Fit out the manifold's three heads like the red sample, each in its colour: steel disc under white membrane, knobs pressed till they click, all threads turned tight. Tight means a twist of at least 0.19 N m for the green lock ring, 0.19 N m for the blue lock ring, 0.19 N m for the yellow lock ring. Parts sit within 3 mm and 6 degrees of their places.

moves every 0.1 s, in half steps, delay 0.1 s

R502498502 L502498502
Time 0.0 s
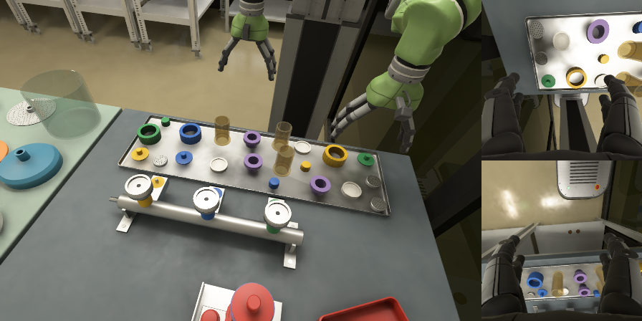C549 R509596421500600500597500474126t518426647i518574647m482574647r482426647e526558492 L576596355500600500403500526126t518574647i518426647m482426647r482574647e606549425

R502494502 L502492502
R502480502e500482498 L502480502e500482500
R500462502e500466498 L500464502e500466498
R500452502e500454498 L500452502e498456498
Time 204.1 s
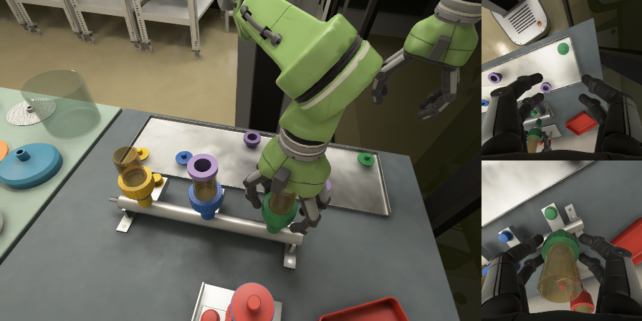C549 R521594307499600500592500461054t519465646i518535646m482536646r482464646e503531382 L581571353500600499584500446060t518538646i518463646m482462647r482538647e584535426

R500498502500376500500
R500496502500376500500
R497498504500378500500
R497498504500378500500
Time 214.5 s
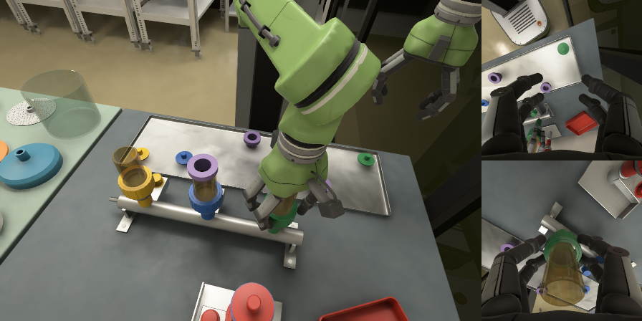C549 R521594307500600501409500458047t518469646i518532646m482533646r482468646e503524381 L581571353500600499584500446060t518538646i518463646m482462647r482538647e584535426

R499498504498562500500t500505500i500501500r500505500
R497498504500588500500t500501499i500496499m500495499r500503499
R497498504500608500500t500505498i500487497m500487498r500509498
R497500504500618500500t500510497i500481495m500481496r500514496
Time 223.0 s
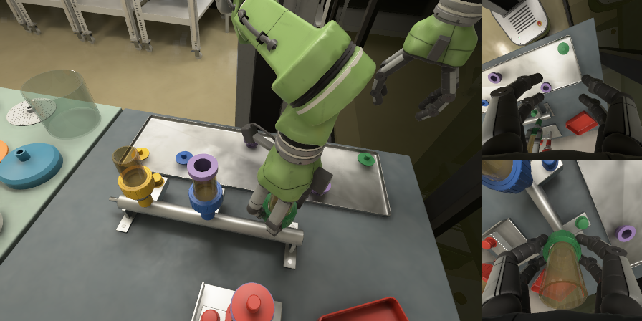C549 R521595307500600500574500568041t519472646i518529646m482530646r482471646e503533382 L581571353500600499584500446060t518538646i518463646m482462647r482538647e584535426

R504496503500614500500
R504496503500614498500
R502496502498614500500
R502496502498612500500
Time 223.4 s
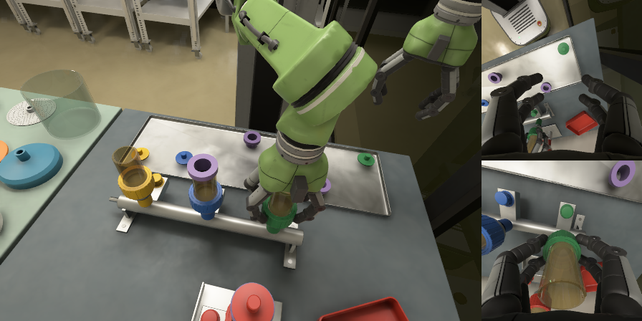C549 R521595307500600500598500481041t519472646i518529646m482530646r482471646e503534382 L581571353500600499584500446060t518538646i518463646m482462647r482538647e584535426

R502496502500604500500
R502496502500576500500
R502496502500548500500
R502494502498534500500
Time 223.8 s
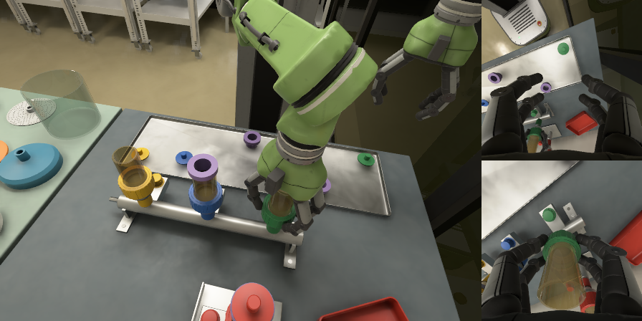C549 R521595307499600500570501429041t519472646i518529646m482530646r482471646e503534382 L581571353500600499584500446060t518538646i518463646m482462647r482538647e584535426

R502494502498532500500
R502496502500532500500
R502496502500532500500
R502494502500530500500
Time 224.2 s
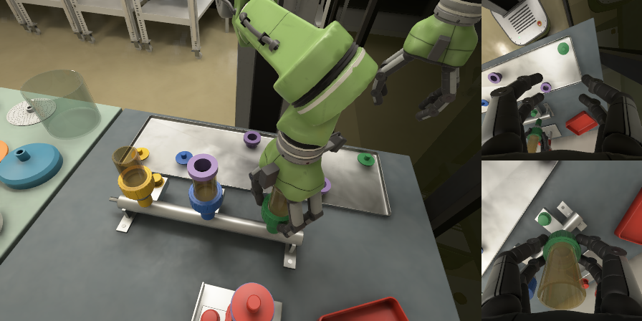C549 R521595307499600500551501414041t519472646i518529646m482530646r482471646e503534382 L581571353500600499584500446060t518538646i518463646m482462647r482538647e584535426

R502494502498530500500
R502496502498530500500
R502494502500532500500
R502494502500532500500
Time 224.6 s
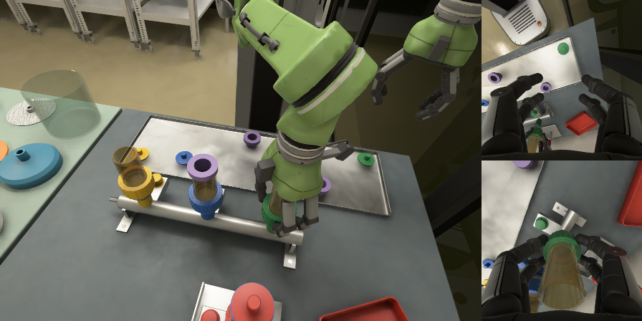C549 R521595307499600500531500405041t519472646i518529646m482530646r482471646e503535382 L581571353500600499584500446060t518538646i518463646m482462647r482538647e584535426

R502496502500532500500
R500496502498524500500
R500494502498516500500
R500494502500512500500
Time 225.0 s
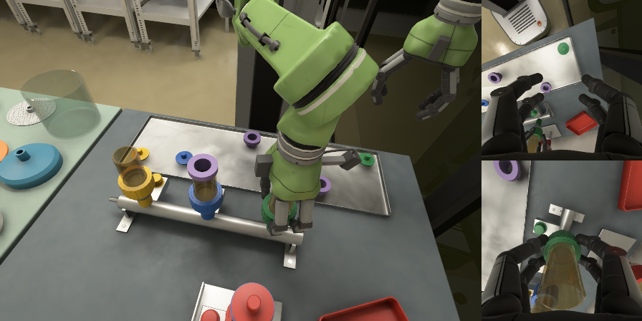C549 R521595307499600500511500401041t519472646i518529646m482530646r482471646e503534382 L581571353500600499584500446060t518538646i518463646m482462647r482538647e584535426

R502496502500510500500
R502496502500510500500
R502494502500512500500
R500494502500518500500
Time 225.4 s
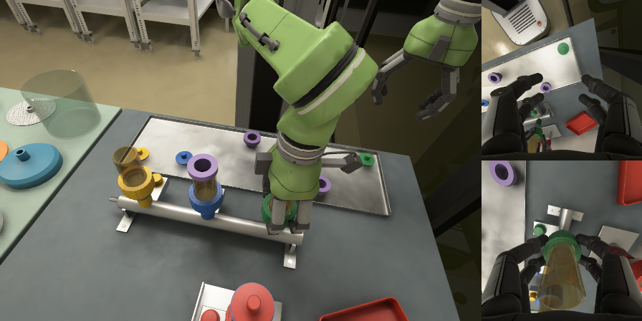C549 R521595307499600500503501400041t519472646i518529646m482530646r482471646e503534382 L581571353500600499584500446060t518538646i518463646m482462647r482538647e584535426

R500496502498526500500
R499498504500498500500
hold
hold
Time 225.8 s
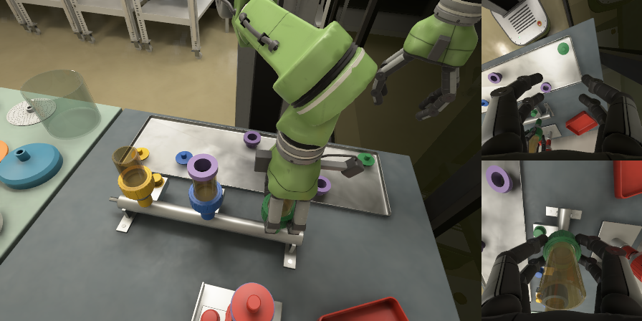C549 R521595307499600501501501400041t519472646i518529646m482530646r482471646e503534382 L581571353500600499584500446060t518538646i518463646m482462647r482538647e584535426

hold
hold
R501498504500508500500
R501498504500514500500
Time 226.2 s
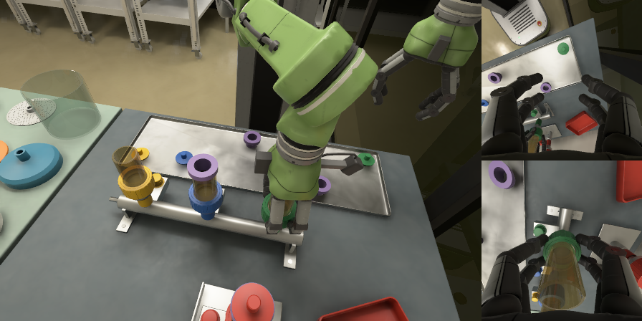C549 R521595307499600501500501400041t519472646i518529646m482530646r482471646e503534382 L581571353500600499584500446060t518538646i518463646m482462647r482538647e584535426

R501498504500516500500
R499498504500500500500
hold
R499498504500500500500
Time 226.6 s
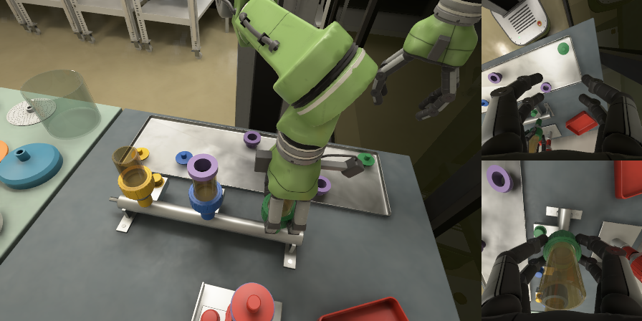C549 R521595307500600501498501400041t519472646i518529646m482530646r482472646e503534382 L581571353500600499584500446060t518538646i518463646m482462647r482538647e584535426

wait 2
Rt499509497i501486496m501488497r501514496 Lt500498500i500501500m500502500r500498500
R499498504500504500500t500504499i500494499m500495499r500506499 Li500503500m500503500r500497500
Rt500499500i500501500m500501500r500499500 Lt500494499i500509499m500509499r500491499
Rt500499500m500501500 Lt500499500i500501500m500501500r500499500
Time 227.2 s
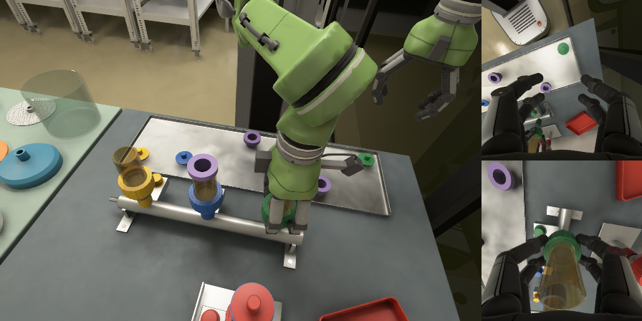C549 R521595307500600501497501400042t519472646i518530647m482531646r482471646e503534382 L581571353500600499584500446057t518537646i518464646m482464647r482536647e584535426

R500496502t500498500i500502500m500502500r500498500 Lt500494500i500507499m500508499r500493499
R500494502t500498500i500502500m500502500r500498500 Lt500500501i500498501m500498501r500502501
R499484504t500495500i500504500m500504500r500495500 Lm500498500
R499466504t500494500i500506500m500506500r500493500
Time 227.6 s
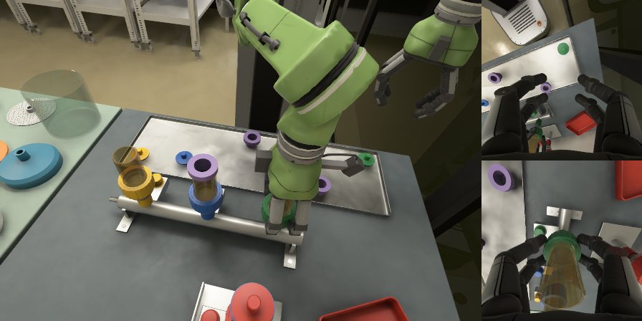C549 R521595307499600501496501400047t519469646i518532647m482533646r482468647e503534382 L581571353500600499584500446049t518533647i518468646m482468647r482532646e584535426

R499440504i500505500m500504500r500495500 Li500498500m500498500
R497418504t499497500i500503500m500502500 Lt500501500
R498406502
R500406502500498500500
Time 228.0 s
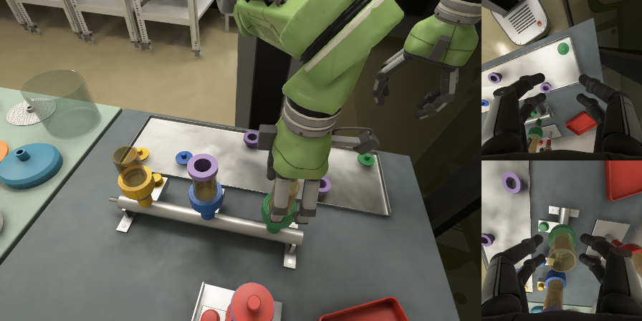C549 R521581307500600500496500400057t519464646i518537647m482537646r482463647e503532381 L581571353500600499584500446053t518534647i518466647m482465647r482534647e584535426

R499418504502488500500
R499438504502472500500
R497460504500446500500
R497480504500422500500
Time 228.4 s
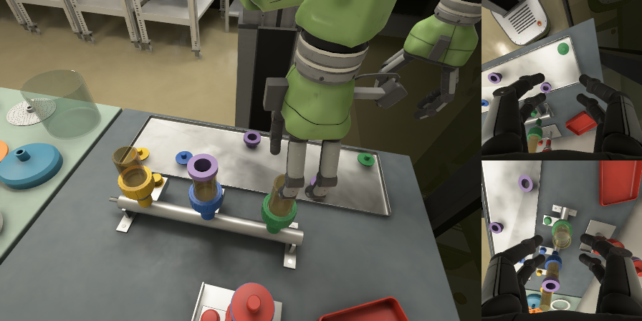C549 R521566307500600500517500401058t518463646i518537647m482537646r482463647e503524379 L581571353500600499584500446053t518534647i518465647m482465647r482534647e584535426

R499498506502406500500
R498510512500398500500
R495524536500394500500
R493536564500396500500 L498502502
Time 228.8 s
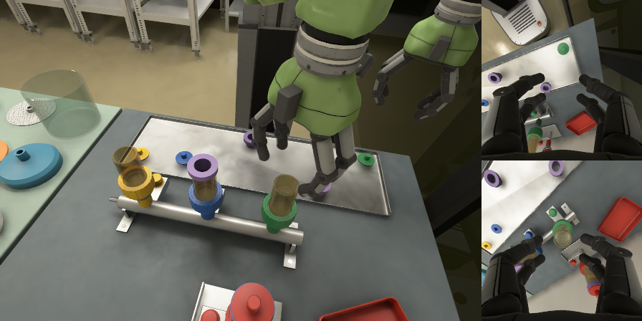C549 R521568309500600500577500437058t518463646i518537647m482537646r482463647e503526382 L581571352500600499584500446053t518534647i518465647m482465647r482534647e584535426

R491548594500406500500 L490514500500496500500
R486554616500422500500 L478530496500490500500
R484558625500450502500e479562614 L462546486500482500500
R484560627502476502500e476554616 L446558475498474500500e485536474
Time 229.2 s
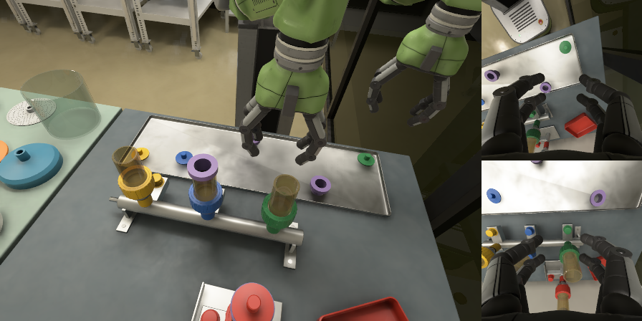C549 R519577328500600499599500484058t518463646i518537647m482537646r482463647e500536397 L578576351500600500587500450053t518534647i518465647m482465647r482534647e583538425

R486562626e474550617 L433566468498468500500e481532472
R486564626e487526565 L428570465498466500500e476536467
R486564626 L426568464498466500500
R485564623 L427566467498466502500
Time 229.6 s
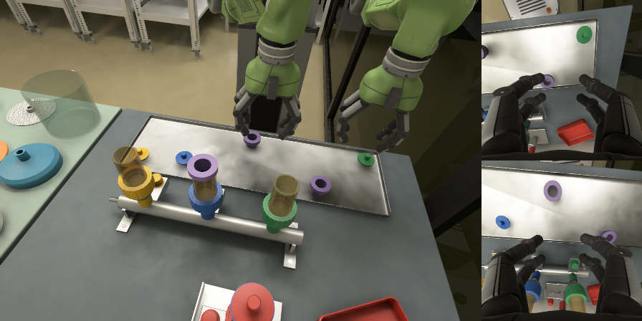C549 R516589353499600500600501491058t518463646i518537647m482537646r482463647e495547421 L565590344501600500596499471053t518534647i518465647m482465647r482534647e579545419

R488560608 L438558473498470502500
R491554584 L453548480498476502500
R495538552 L472532488498486502500
R499520524 L487520495498494502500
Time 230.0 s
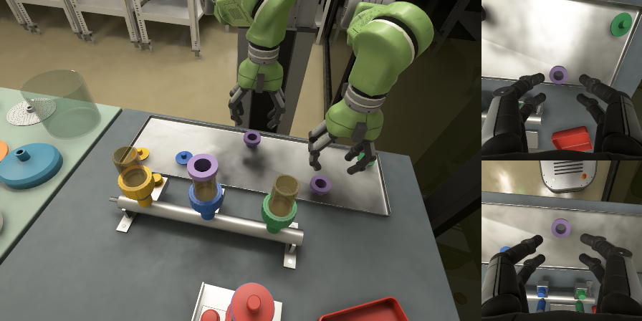C549 R513601374499600499600501490058t518463646i518537647m482537646r482463647e489556443 L553601339501600500599499490053t518534647i518465647m482465647r482534647e574551412

R500508508
hold
hold
hold
